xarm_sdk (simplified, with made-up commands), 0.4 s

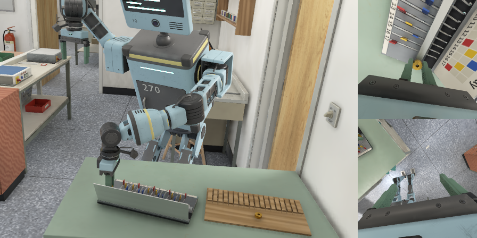R 365 -293 1171, 0 0 -100, 0 -100 0, 110. L 612 71 786, 1 0 -100, 93 36 1, 23. Base. Camera 1507 713 1477, -86 -37 -35, -42 90 8
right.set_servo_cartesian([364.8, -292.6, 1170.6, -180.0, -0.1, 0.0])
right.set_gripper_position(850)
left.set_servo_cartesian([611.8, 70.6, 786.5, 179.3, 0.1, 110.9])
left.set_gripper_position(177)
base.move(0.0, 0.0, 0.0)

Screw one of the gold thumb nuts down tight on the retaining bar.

right.set_servo_cartesian([364.6, -292.7, 1170.6, -180.0, -0.1, 0.0])
left.set_servo_cartesian([611.1, 70.4, 786.4, 179.6, -0.5, 62.3])
left.set_gripper_position(0)
